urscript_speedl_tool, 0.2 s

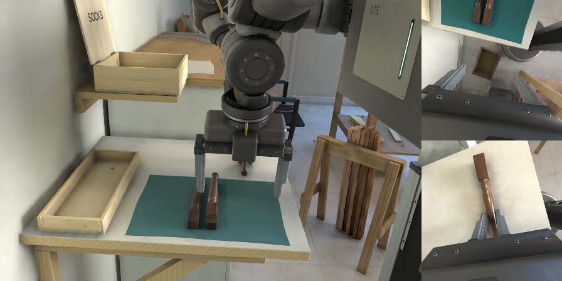R 120 464 962, 5 93 37, 99 0 -13, 20. L 56 289 503, 1 99 17, 100 0 -6, 110. Base. Camera 481, 1 39 92, 100 -4 0

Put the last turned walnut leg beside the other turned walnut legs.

speedl(in_tool([0.020, -0.001, -0.051, 0.00, 0.00, 0.00]), a=5) # right
rq_move(254) # right
speedl(in_tool([0.000, 0.000, 0.000, 0.00, 0.00, 0.00]), a=5) # left
rq_move(0) # left
set_base([0.000, 0.000, 0.00])
